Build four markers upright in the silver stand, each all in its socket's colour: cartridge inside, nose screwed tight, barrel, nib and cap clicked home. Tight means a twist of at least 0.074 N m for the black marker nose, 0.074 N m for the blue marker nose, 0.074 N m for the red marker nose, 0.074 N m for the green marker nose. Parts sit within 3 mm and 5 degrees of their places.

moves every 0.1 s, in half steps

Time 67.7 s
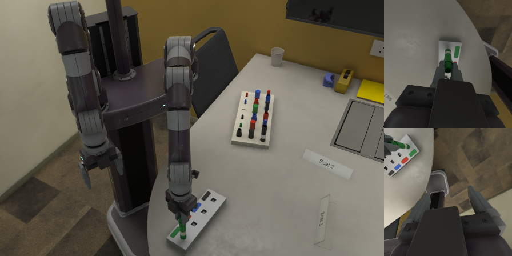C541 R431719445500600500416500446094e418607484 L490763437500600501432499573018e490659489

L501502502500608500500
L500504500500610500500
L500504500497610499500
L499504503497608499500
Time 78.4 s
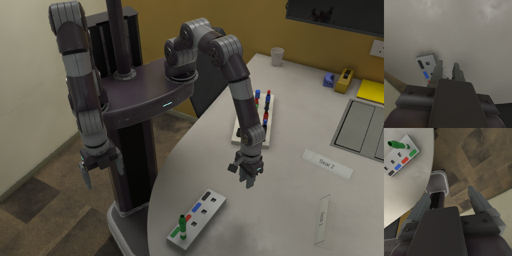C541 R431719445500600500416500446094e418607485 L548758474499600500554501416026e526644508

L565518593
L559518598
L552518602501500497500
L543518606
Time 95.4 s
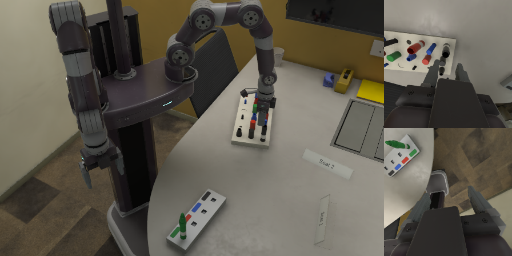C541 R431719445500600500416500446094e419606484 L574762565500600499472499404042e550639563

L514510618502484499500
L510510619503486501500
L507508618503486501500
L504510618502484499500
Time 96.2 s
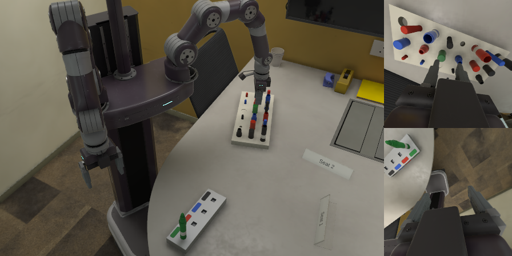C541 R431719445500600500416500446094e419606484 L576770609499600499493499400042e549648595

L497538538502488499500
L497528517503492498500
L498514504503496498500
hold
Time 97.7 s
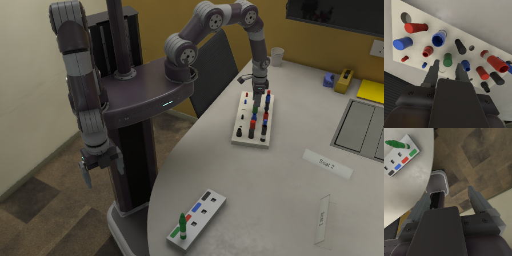C541 R431719445500600500416500446094e419606484 L575776612500600500498500400042e550655598

L493528497
L496534498
L497530499
L497520499
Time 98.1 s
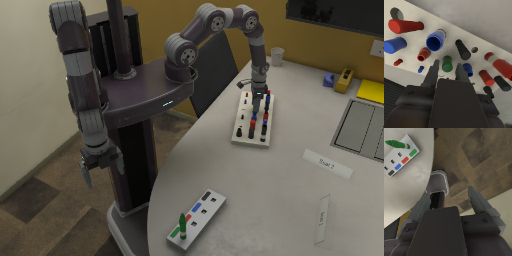C541 R432719445500600500416500446094e419606484 L575783612499600499498499400042e551661599

L497508499
hold
hold
L499498498500498500460
L499498498500498500460
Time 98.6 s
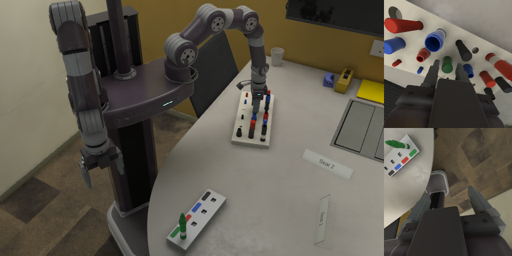C541 R431719445500600500416500446094e419606484 L575783612499600499499499400036e551662599

L497498499500500500463
L497498499
hold
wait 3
L500488500500504500500
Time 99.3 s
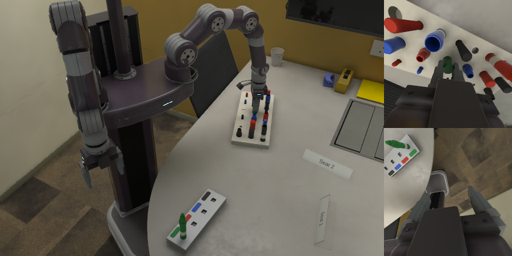C541 R431719445500600500416500446094e419606484 L575783612499600499499499400024e551662599

L499476498500506500500
L498454497500510500500
L498436489500512500500
L502420470500514500500
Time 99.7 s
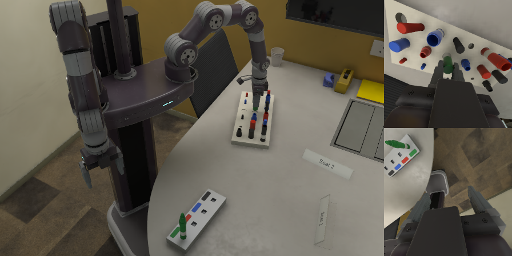C541 R431719445500600500416500446094e419606484 L575775611500600500492500400024e550654598

L502416446500514500500
L502432421500514500500
L501456401498514501500
L498474390498514501500
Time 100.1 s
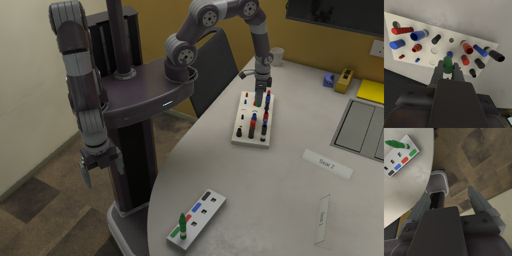C541 R431719445500600500416500446094e419606484 L575761596500600500482500402024e548641586

L496482387498514501500
L493486386498514501500
L489488387498514501500
L485488387497514499500
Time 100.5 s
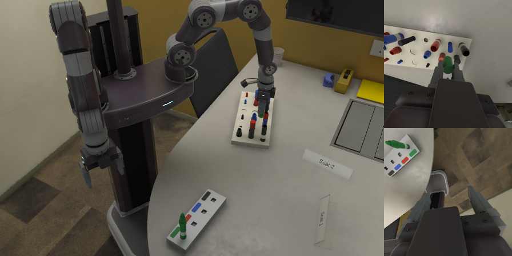C541 R432719445499600500416500446094e419606484 L574758573499600501472501404024e549636570

L483486386497514499500
L479486386497514499500
L476486389498514501500
L471486389498514501500
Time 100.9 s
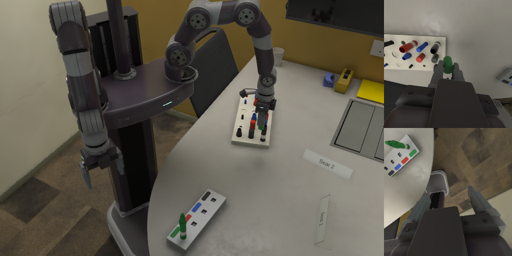C541 R431719445499600500416500446094e419606484 L570756550499600501462501407024e546633554

L468486391497514499500
L465486391497514499500
L462486393498514501500
L457486394498514501500
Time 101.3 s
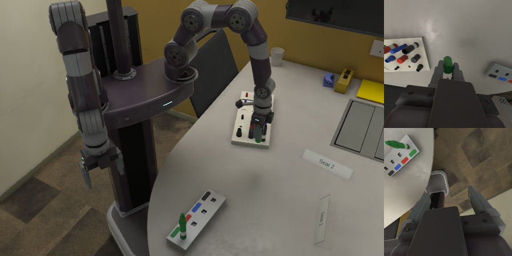C541 R431719445500600500416500446094e419606484 L563753527500600501453501412024e540632539

L454486396498514501500
L451486398497514499500
L446486399497514499500
L445486400498514501500
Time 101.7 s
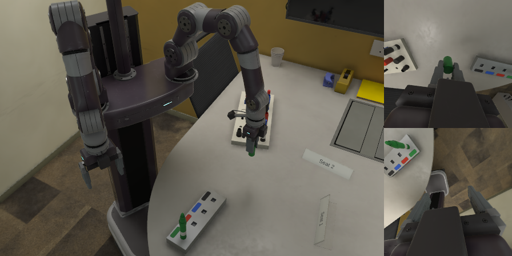C541 R431719445500600500416500446094e419606484 L553750506501600501444501417024e531631526

L441486402497514502500
L436488405497514502500
L433486408498514501500
L431486409498514501500
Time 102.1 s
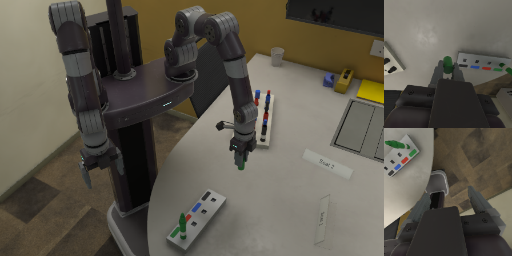C541 R431719445500600500416500446094e419606484 L541748486500600501436501423024e521631516

L428486411498514501500
L426486415498514501500
L424486416498514501500
L421488418498514501500
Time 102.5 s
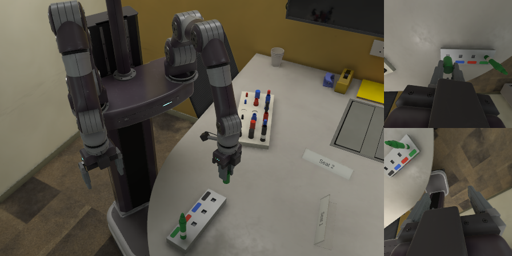C541 R431719445500600500416500446094e419606484 L526745468501600501429501430024e510633507

L419488422498514501500
L415488424498514501500
L415488427499514503500
L413488428499514503500
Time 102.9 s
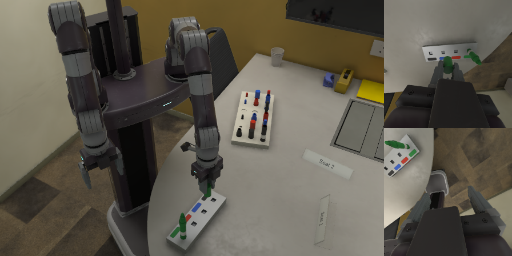C541 R431719444500600500416500446094e419606484 L508743452500600501422501438024e500637500

L414490433498516501500
L423496443498514501500
L437504456498514501500
L459510472498512501500
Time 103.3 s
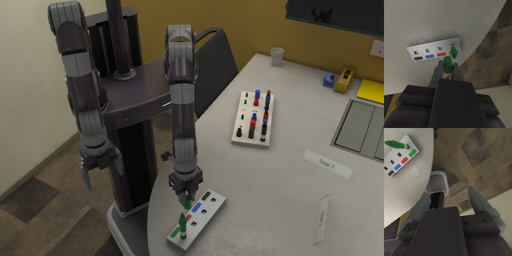C541 R431719444500600500416500446094e419606484 L493742440500600501416501446024e491643494

L478514486498508501500
L492508496498504501500
hold
hold
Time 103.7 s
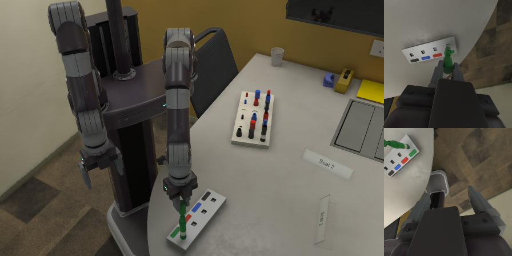C541 R431719444500600500416500446094e419606484 L490744437500600501414500450024e489646493

hold
hold
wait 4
L502500506
hold
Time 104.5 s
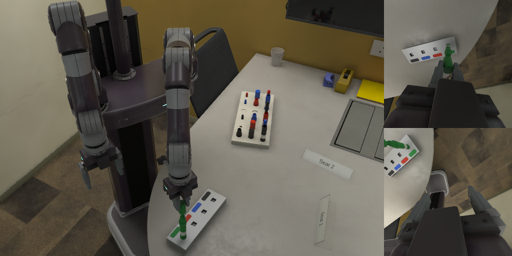C541 R431719444500600500416500446094e418606484 L490744438500600501414500449024e489646493

hold
hold
L501500502
L499506503
L499514503
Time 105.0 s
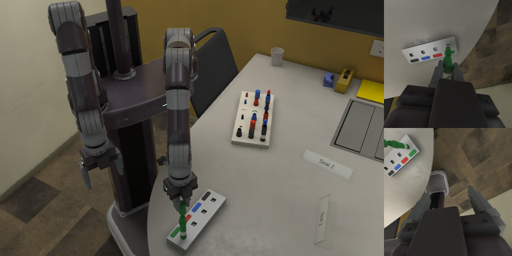C541 R431719444500600500416500446094e418606484 L490745438500600501414500449024e489646493

L501522504
L502526503
L501528502
L499530503
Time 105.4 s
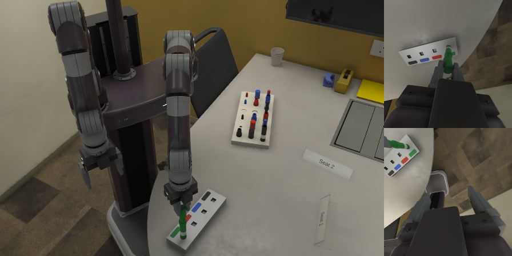C541 R431719444500600500416500446094e418606484 L490751438500600501414500449024e490650492

L499526503
L501520504
L501514504
L501512504
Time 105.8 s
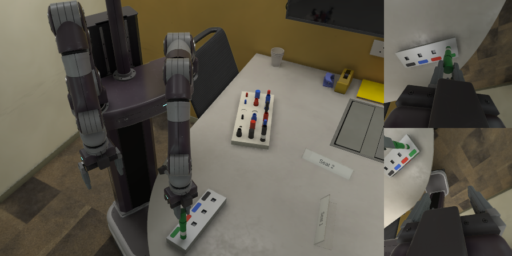C541 R431719444500600500416500446094e419606484 L490756438500600501414500449024e489653491

L501512504
L499512503
L501516504
L502520506
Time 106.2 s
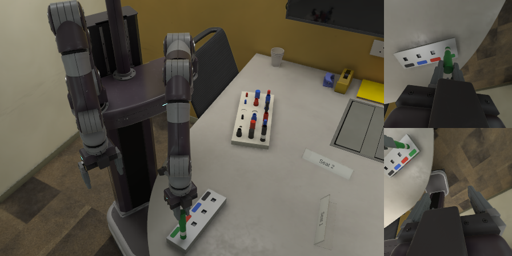C541 R431719445500600500416500446094e419606484 L489757438500600500414499449023e489654490

L502522506
hold
L503524508
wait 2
L503512508
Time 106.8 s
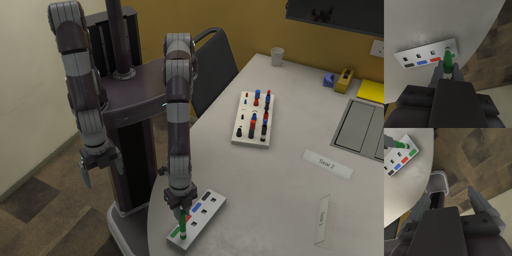C541 R431719445500600500416500446094e419606484 L489757438499600500414499449023e490655490

L503500508
L502498506
L501498504502500499519
hold
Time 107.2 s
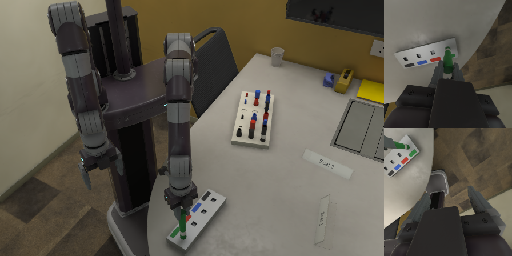C541 R431719444500600500416500446094e419606484 L490757438499600500414499449035e490654490

hold
hold
L501496502
L501488502500498500500
